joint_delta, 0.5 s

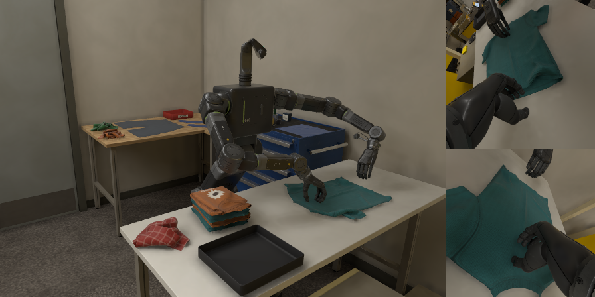R joints 58 18 -85 90 57 -47 3, 412 84 816, 0 0 -100, 34 94 1, 32, tips 16 24 124, 21 71 126, 4 71 125, -13 71 122, -27 73 109. L joints 69 68 -87 69 117 -69 -92, 426 468 860, -2 17 -99, -13 98 17, 31, tips 15 -24 124, 21 -70 125, 4 -70 125, -13 -71 122, -28 -73 110. Torso joints 342. Base. Camera 1303 -1098 1482, -77 57 -29, 59 81 2

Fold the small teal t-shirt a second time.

R497545503527517506478501t500498500i500499499m500500500r500500500l500500500 L502536503601493564620501t500501500i500501500m500500500r500501500l500501500 B500500500
